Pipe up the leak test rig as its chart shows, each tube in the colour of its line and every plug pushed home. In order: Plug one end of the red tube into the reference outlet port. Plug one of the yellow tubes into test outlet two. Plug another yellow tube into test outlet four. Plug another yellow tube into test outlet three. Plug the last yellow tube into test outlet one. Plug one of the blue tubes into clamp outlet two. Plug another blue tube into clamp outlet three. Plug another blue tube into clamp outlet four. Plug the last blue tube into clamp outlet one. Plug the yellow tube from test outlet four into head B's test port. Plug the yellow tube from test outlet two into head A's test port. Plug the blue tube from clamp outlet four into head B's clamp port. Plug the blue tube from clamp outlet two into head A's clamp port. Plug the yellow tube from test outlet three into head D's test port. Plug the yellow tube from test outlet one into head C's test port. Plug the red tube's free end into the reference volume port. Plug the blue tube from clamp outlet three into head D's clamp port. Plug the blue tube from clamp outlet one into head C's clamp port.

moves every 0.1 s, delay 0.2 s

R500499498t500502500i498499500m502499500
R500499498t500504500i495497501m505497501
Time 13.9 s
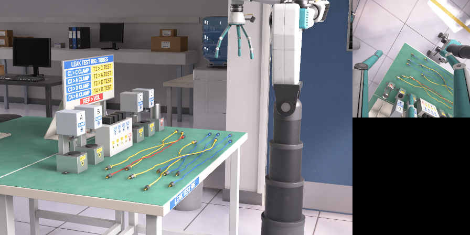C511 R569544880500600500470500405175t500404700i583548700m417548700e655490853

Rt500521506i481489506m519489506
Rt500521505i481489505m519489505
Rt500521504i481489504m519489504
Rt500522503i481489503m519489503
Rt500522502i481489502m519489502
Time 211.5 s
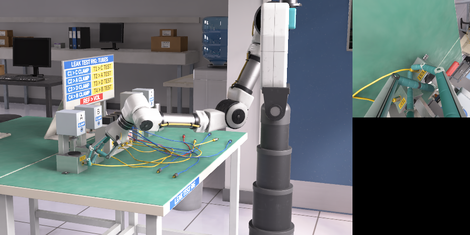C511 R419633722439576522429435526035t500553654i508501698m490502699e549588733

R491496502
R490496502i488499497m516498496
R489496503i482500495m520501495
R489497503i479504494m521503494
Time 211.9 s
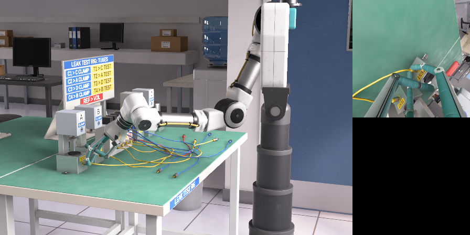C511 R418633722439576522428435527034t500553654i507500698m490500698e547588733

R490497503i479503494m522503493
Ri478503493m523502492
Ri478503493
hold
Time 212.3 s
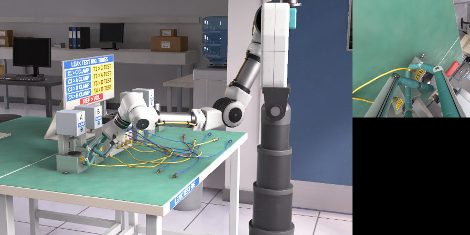C511 R416632722439577522428436527036t500553654i508494697m491494697e546587733

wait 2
R494497503
R492496503
R490496504
hold
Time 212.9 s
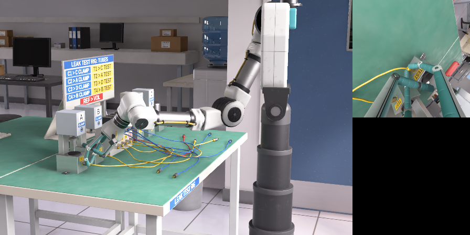C511 R416632722439577522428436527039t500553654i507492696m490491696e545587733

hold
hold
R498498501
R502499500
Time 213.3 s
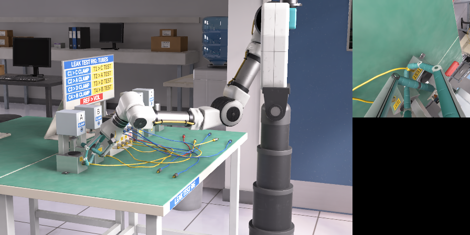C511 R414632723440577522428436527040t500553654i507490695m490490696e544586733

R505500498
R507501497
hold
hold
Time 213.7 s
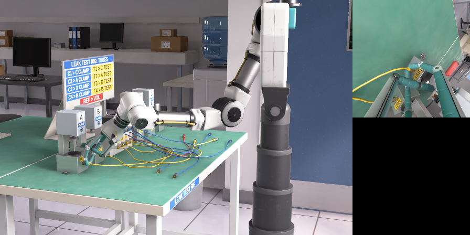C511 R415632723439576522428435527037t500553654i508494697m490494697e545587733

hold
hold
R501499499i508504499m492504499
Ri507504498m493504498
Ri507503498m493504498
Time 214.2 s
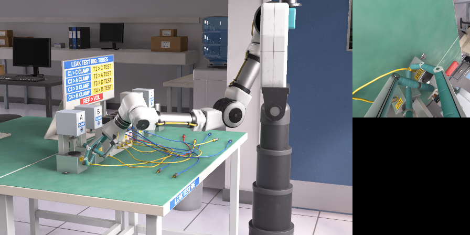C511 R416632723439576522429435526035t500553654i508498698m490497698e546587733

Ri510507500m490507500
Ri505507503m496507503
Ri502507503m500506503
Ri498503503m503504503
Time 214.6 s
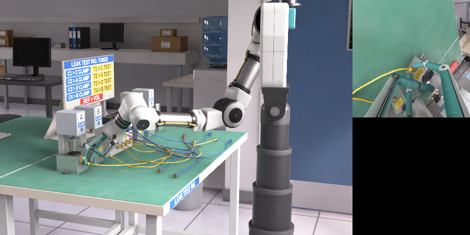C511 R416632723439576522429435526049t500553654i519504696m480504696e546587733

Ri497502501m503502501
hold
hold
R511490497e505504505
R522482495501499500500e511508514
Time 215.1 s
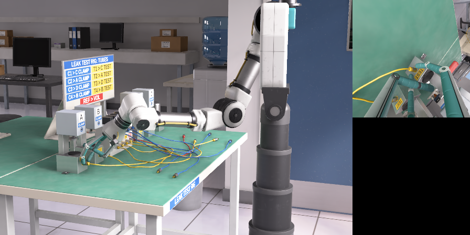C511 R416632723439576522429435526050t500553654i518510699m482510699e547587733

R535479495501493500500e523515523
R542480498501486500500e534518530
R543486501500480500500e539519536
R541490504500477500500
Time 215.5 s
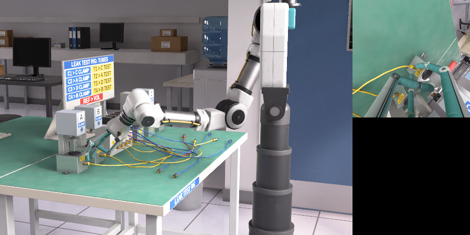C511 R422628722438576521428435524050t500553654i517510699m482510699e550590736

R538494505500475500500
R536496506500474500500
R534497506500474500500
R532498506500474500500
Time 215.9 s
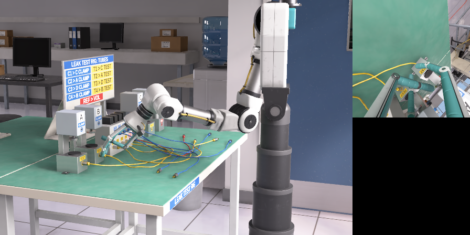C511 R435625722435576506425434507050t500553654i517510699m482510699e563596749

R531498506500474500500
R530499506500474500500
R529498506500474500500
R529498506500474500500
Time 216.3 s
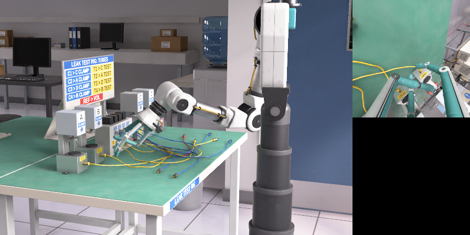C511 R446624723436575487426434484049t500553654i517510699m482510699e572597765

R528498505499474500500
R528498505499474500500
R528498505499474500500
R529498505500475500500
